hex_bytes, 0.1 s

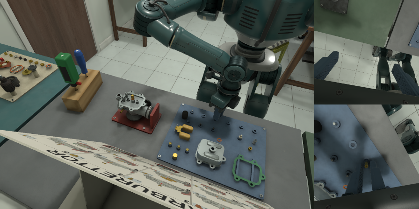R 228 532 445, 0 100 0, 71 0 70, 16. L 642 256 314, 0 100 0, -93 0 37, 110. Base. Camera 563, 0 73 68, 100 0 0

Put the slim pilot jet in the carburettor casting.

80180080E800800800DB1800800800800800800000800800800
